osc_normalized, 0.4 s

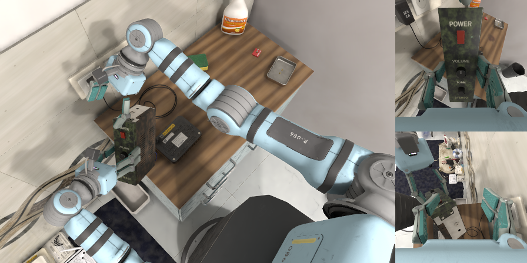R 606 -86 326, 19 59 -79, 97 -22 7, 90. L 532 -38 226, 16 -78 -60, -93 -32 18, 65. Camera 247 53 952, 20 -34 -92, -80 -59 4

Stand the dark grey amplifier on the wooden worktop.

[-0.240, -0.110, -0.134, 0.090, -0.042, 0.437, -0.50, 0.042, 0.101, -0.062, 0.337, -0.283, -0.198, 0.07]
